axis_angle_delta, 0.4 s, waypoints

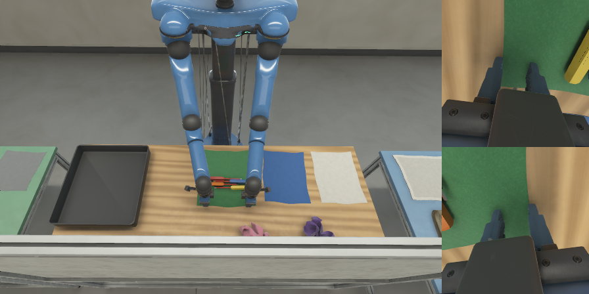R 636 -91 18, 0 1 -100, 100 -1 0, 36. L 639 139 19, 0 0 -100, -100 0 0, 36. Base. Camera 1092 -19 1278, -54 1 -84, 0 100 1

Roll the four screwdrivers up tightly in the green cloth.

right position: -0.3 0.0 -1.0; rotation: -1.00 0.04 0.00 0.5
left position: -0.5 -0.1 -0.5; rotation: 0.19 0.33 0.92 0.2
base: 0.0 0.0 0.0
